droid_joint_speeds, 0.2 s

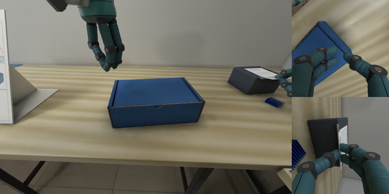R joints 10 76 -29 101 -48 -18 122, 541 -452 883, 96 9 -26, 26 2 97, 0, tips 0 -6 144, 12 4 146, -12 5 146. L joints 103 48 -89 92 102 -78 -66, 485 99 953, -2 -1 -100, 64 77 -2, 10, tips 0 14 146, 12 -13 146, -12 -13 146. Torso joints 476. Base. Head 0 34. Camera 198 0 1047, 82 0 -57, 0 -100 0

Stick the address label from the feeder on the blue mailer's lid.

[0.10, 0.53, -0.27, 0.31, 0.64, -0.13, -0.16, 1.00, 0.000, 0.000, 0.000, 0.000, 0.000, 0.000, 0.000, 0.000, 0.000, -0.01, -0.02, 0.00, -0.04, 0.01, 0.00, -0.03, 0.92, 0.000, 0.000, 0.000, 0.000, 0.000, 0.000, 0.000, 0.000, 0.000, 0.000, 0.000, 0.000, 0.00, 0.00, 0.00]
